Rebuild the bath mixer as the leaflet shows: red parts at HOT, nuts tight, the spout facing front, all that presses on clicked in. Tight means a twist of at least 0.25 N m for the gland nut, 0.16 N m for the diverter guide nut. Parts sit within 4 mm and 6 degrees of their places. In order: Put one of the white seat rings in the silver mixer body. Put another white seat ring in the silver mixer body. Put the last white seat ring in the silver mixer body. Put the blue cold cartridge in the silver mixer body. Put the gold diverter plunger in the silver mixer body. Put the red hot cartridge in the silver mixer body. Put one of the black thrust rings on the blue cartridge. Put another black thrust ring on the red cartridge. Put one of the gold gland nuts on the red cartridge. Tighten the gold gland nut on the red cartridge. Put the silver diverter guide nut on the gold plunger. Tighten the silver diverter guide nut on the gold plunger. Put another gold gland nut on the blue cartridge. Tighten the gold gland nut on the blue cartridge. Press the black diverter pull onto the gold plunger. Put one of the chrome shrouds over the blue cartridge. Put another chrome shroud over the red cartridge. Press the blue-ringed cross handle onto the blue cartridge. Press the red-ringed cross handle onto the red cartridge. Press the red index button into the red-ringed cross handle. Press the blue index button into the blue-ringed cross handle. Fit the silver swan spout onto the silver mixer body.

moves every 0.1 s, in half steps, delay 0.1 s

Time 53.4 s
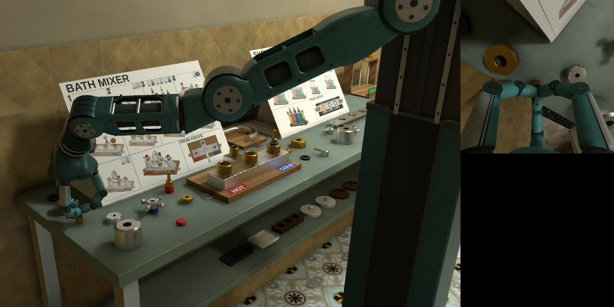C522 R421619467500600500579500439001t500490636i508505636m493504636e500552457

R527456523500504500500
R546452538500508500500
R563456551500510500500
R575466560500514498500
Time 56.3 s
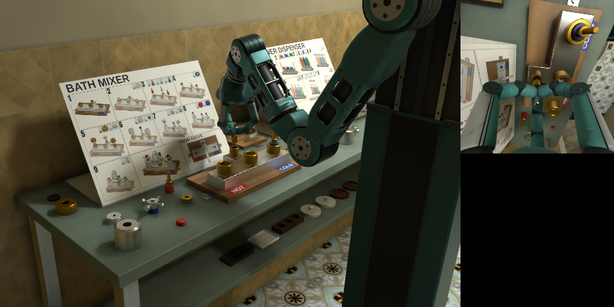C522 R505600536500600500538500407001t500490636i508505636m493504636e547586485

R498522498507500493500
R498528498
R500530500
R502526500
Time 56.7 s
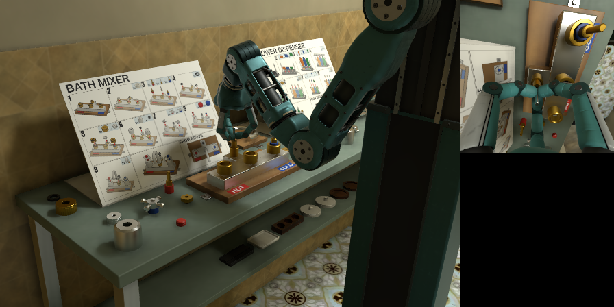C522 R505605536504600503538501407001t500490636i508505636m493504636e549588482

R502520500
R500512500
R500506500
hold
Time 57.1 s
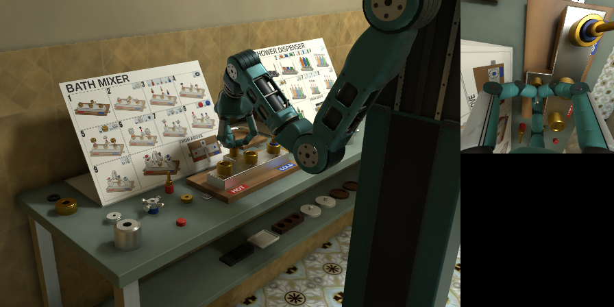C522 R505608536504600503538502407001t500490636i508505636m493504636e550588481

hold
hold
Rt500502499i496498498m503498498
R500498500t500501500i499500500m501500500
R500496500t500499500i501500500m499500500
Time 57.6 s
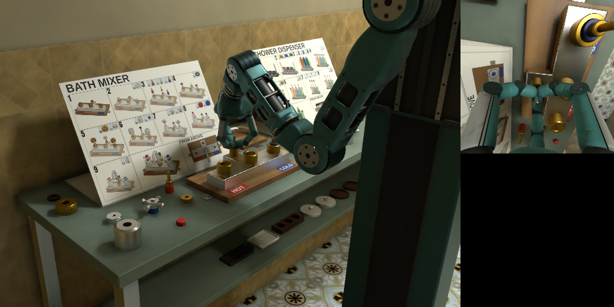C522 R505609536504600503538502407002t500490636i508505636m493504636e550589481

R500494500t500498500i502501500m499501500
R500482500t500497499i502501499m498501499
R500464500t500497499i502501499m497501499
R493442495t500492500i507504500m491505500
